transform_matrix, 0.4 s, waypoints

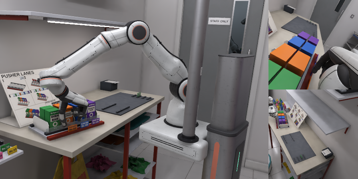R 479 345 71, 18 -9 -98, -4 -100 8, 40, tips 22 24 176, 21 109 178, 9 62 104, -14 58 88, -30 55 80. Base. Camera -496 1086 513, 61 -76 -22, -77 -63 5
matrix: 0.982 -0.036 0.184 0.479 -0.019 -0.996 -0.090 0.345 0.187 0.085 -0.979 0.071; gripper: 0.040; thumb: 0.022 0.024 0.176; index: 0.021 0.109 0.178; middle: 0.009 0.062 0.104; ring: -0.014 0.058 0.088; little: -0.030 0.055 0.080
base: 0.000 0.000 0.000

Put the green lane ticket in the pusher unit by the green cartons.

matrix: 0.983 -0.019 0.184 0.482 -0.005 -0.997 -0.075 0.309 0.185 0.073 -0.980 0.127; thumb: 0.021 0.024 0.176; index: 0.021 0.110 0.178; middle: 0.009 0.062 0.105; ring: -0.014 0.058 0.092; little: -0.029 0.055 0.084
